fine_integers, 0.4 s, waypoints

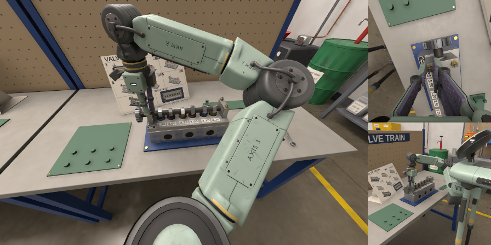R 606 81 175, 0 0 -100, 98 -22 0, 12. Base. Head -7 45. Camera 237 -10 458, 70 -9 -70, -12 -99 0
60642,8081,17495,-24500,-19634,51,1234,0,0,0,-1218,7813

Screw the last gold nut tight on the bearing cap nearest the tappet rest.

60816,7989,17488,-30870,-5840,-37,952,-6,-6,0,-1207,7806
